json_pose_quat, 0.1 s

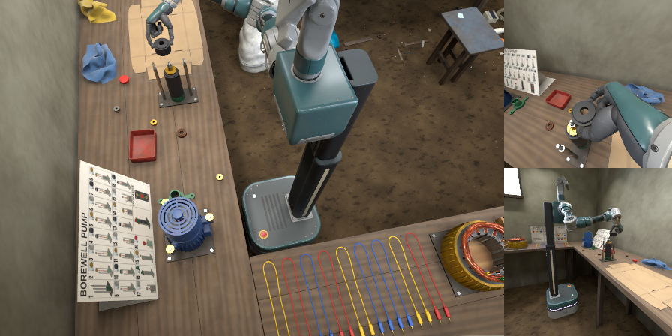R 423 -473 1073, -1 66 -75, 100 1 0, 35, tips 15 14 124, 16 82 125, 6 45 63, -10 43 56, -22 41 51. Base. Camera 338 542 2036, -12 -42 -90, -97 22 3
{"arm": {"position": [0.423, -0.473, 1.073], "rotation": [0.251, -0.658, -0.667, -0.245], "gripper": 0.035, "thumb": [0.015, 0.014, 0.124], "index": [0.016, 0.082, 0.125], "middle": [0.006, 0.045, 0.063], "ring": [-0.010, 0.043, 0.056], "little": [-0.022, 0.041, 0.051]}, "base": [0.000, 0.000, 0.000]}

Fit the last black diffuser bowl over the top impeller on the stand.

{"arm": {"position": [0.422, -0.470, 1.072], "gripper": 0.020, "thumb": [0.017, 0.038, 0.120], "index": [0.018, 0.058, 0.122], "ring": [-0.010, 0.043, 0.055], "little": [-0.021, 0.041, 0.051]}}
